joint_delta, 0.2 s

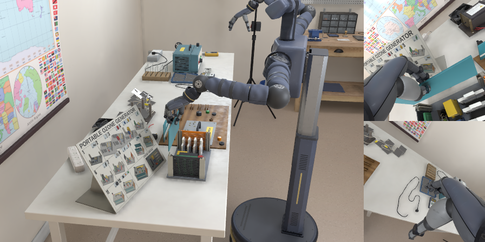R joints 40 123 -11 118 118 -70 19, 361 -410 441, 0 0 -100, 100 0 0, 96, tips 15 -12 123, 21 106 124, 4 106 125, -13 107 122, -28 104 102. L joints 103 100 -101 107 74 -54 23, 461 546 212, 7 1 -100, -98 -20 -7, 0, tips 14 -40 124, 24 -53 125, 6 -54 125, -10 -43 56, -22 -42 51. Torso joints 816. Base. Camera -45 1950 909, 29 -86 -42, -95 -32 0

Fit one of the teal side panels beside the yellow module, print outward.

R501500499500500500500500 L492495495506480500527500t502483493i497509496m499509495r500500500l501501501 B500500500
